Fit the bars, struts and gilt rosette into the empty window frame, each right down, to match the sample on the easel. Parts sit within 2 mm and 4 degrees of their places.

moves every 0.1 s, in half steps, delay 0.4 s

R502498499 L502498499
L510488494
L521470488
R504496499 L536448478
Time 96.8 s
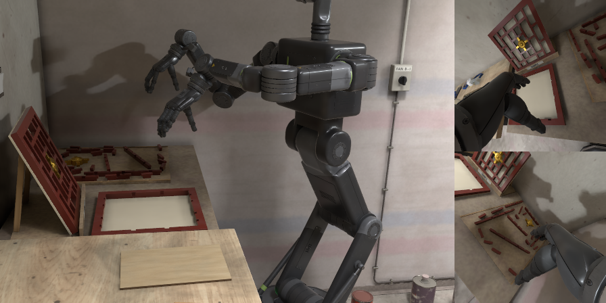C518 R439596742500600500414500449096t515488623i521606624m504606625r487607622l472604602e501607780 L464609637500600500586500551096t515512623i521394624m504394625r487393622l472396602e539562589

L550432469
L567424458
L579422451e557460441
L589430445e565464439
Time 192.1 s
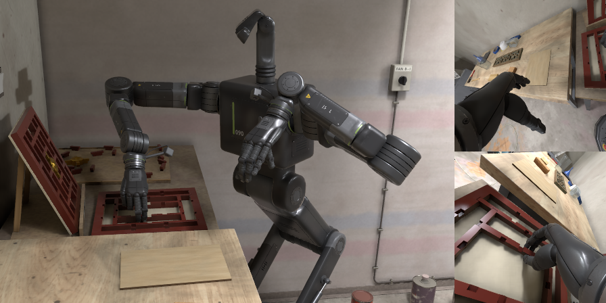C518 R442661585501600496515496401011t514533625i524559625m507559626r490543556l478542550e409589680 L522609546500600500569500572096t515512623i521394624m504394625r487393622l472396602e602596532

R440446564500490506500t501498500r500500504l500499503
R417454589498486508500r500500504e510484616
R406466603498484508500r500500502l500500502e518496623
R400476608500484508500r500500502e526510617
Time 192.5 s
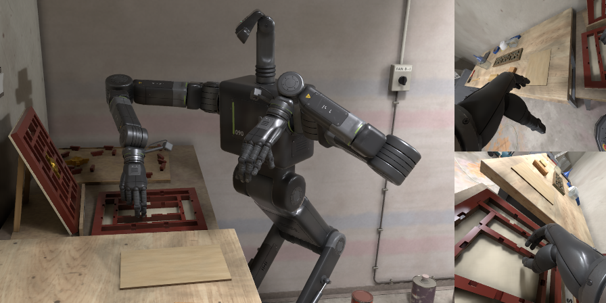C518 R441656587501600496516496401025t514526624i524567625m507567625r490541559l478541553e409587682 L522609546500600500569500572096t515512623i521394624m504394625r487393622l472396602e602596532

R398480608500484508500r500500502e532520611
R398486610500482508500l501500502e533520595
R400492610500482508500r500499501e535518581
R398494610500482508500
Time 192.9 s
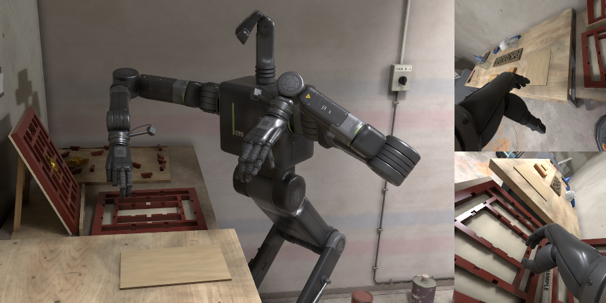C518 R424648604496600495525496403028t515525625i524568625m507568625r490541564l478539557e410584702 L522609546500600500569500572096t515512623i521394624m504394625r487393622l472396602e602597532

R398494608498482510500
R398500608498482510500
R400502608498482510500
R400506608500484508500
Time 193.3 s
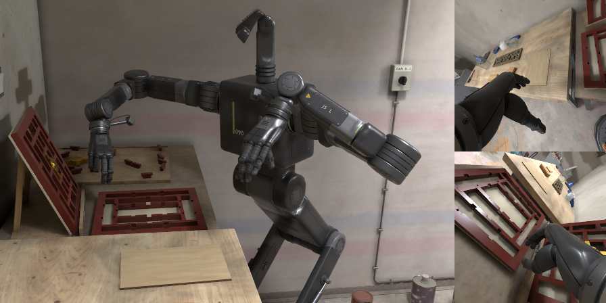C518 R405645625492599494536497407028t515525625i524568625m507568625r490540566l479539559e417588721 L522609546500600500569500572096t515512623i521394624m504394625r487393622l472396602e603596532

R398508608498484508500
R400514606498482508500
R402518603498482510500
R413526591498484508500e479498469
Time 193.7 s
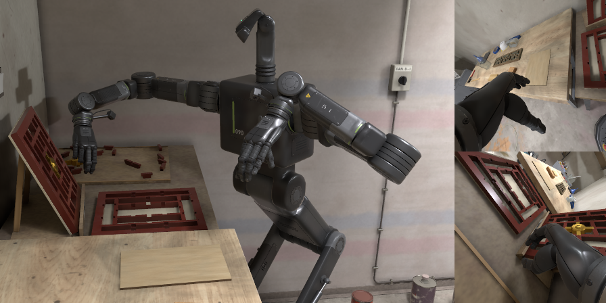C518 R385646646487599490547498412028t515525625i524568625m507568625r490540566l479539559e422590730 L522609546500600500569500572096t515512623i521394624m504394625r487393622l472396602e603596532

R429532575500488508500
R452536548500492506500
R477536523
R494524506
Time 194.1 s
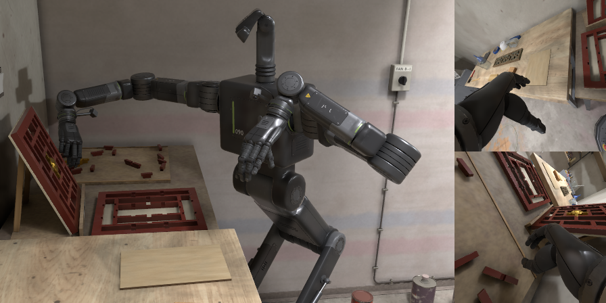C518 R365649666483598486556498417028t515525625i524568625m507568625r490540566l479539559e422591730 L522609546500600500569500572096t515512623i521394624m504394625r487393622l472396602e603596532

hold
hold
hold
hold
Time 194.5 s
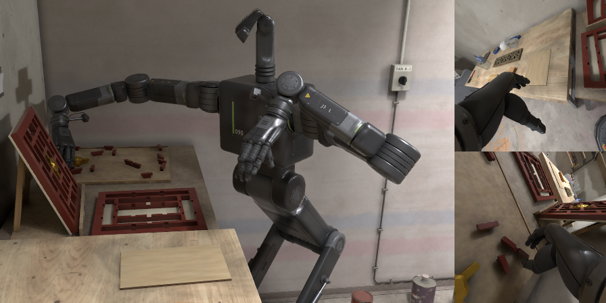C518 R356656675481597485560499420028t515525625i524568625m507568625r490540566l479539559e418592724 L522609546500600500569500572096t515512623i521394624m504394625r487393622l472396602e603596532

hold
R502496496
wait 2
R502498498
hold
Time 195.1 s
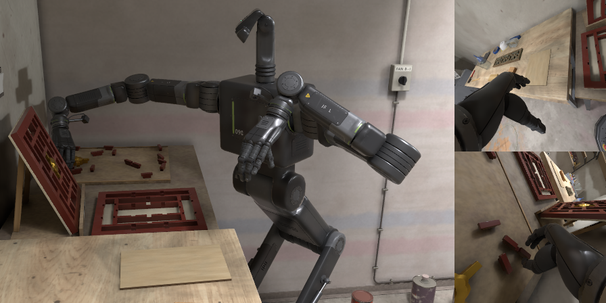C518 R356656675481597485560500420028t515525625i524568625m507568625r490540566l479539559e418592723 L522609546500600500569500572096t515512623i521394624m504394625r487393622l472396602e603596532

hold
R502512500t500506500i500496500m500496500
R502526500
R502528500t500506500i500496500m500496500
R502516500t500505500i500496500m500495500
Rt500505500i500496500
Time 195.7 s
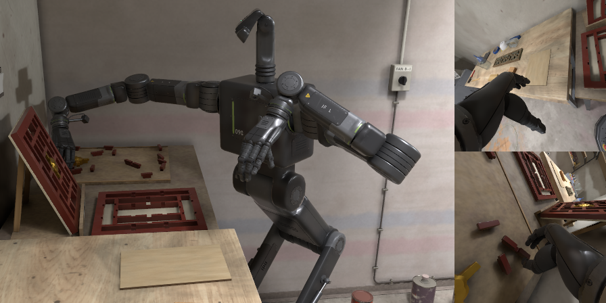C518 R357656675481597485560500420028t515525625i524568625m507568625r490540566l479539559e418592723 L522609546500600500569500572096t515512623i521394624m504394625r487393622l472396602e603596532

R502500500t500505500i500496500m500495500
Rt500505500i500495500m500495500
Rt500503500i500495500m500495500
Rt500500499i500494500m500501500
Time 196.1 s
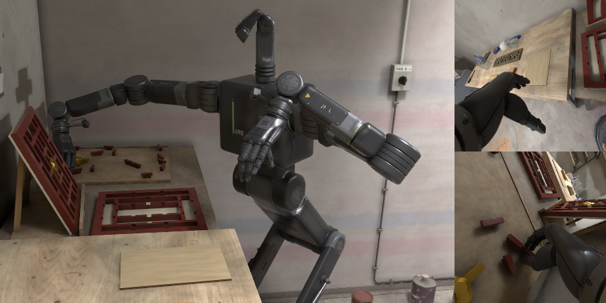C518 R357661675481597485560499420015t515533625i524563625m507562625r490540566l479539559e418594723 L522609546500600500569500572096t515512623i521394624m504394625r487393622l472396602e603596532

Rt500507498i500498499m499498499
Rt501513496i499497498m499496498r500500498l500500498
R500500502t502516495i499496498m499493497r500500497
R500496500i499494498r500500497l501500497
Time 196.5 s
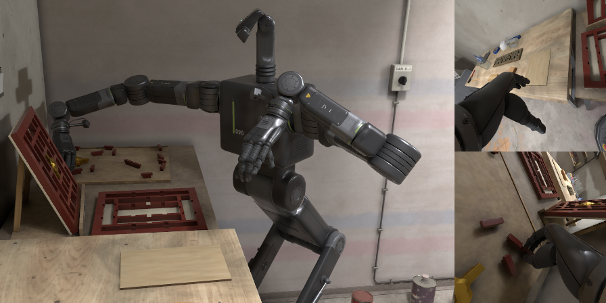C518 R357661675481597485560499420009t515535625i524559626m507559626r490540566l479539559e418594723 L522609546500600500569500572096t515512623i521394624m504394625r487393622l472396602e603596532

R500488500m500492497r500500497
R500472500t501513496r500500497l501501498
R506456496t501511497m500493497r500500497l500500498
R531446475502492500500t500509497i499495498m500495497r500500497l500500498
